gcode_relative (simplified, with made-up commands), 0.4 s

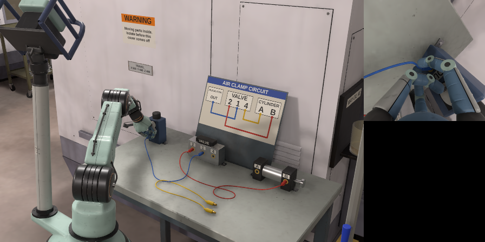R 648 377 47, 52 -1 -85, 85 -1 52, 23, tips 0 28 102, 9 -12 136, -8 -12 134. Base. Camera -734 -938 958, 72 57 -40, 62 -78 -1

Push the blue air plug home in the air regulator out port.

G91 G1 X10.0 Y-0.1 Z-1.3 A0.0 B0.0 C0.0 S13.1
M100 (index) 0.4 0.4 0.2
